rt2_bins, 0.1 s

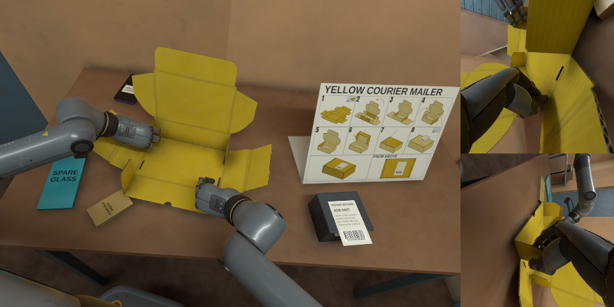R 433 -157 59, 69 6 -72, -10 100 -1, 19, tips 17 29 124, 26 69 125, 6 60 124, -14 62 121. L 552 94 34, 60 3 -80, -5 100 0, 0, tips 18 -38 123, 24 -52 125, 6 -54 124, -13 -54 120. Base. Camera 128 -215 654, 60 8 -80, 27 -96 11

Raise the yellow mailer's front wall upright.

0 128 128 128 128 128 128 225 128 129 128 128 127 128 128 127 128 128 127 128 128 128 128 128 128 128 255 128 128 128 128 128 128 128 128 128 128 128 128 128 128 128
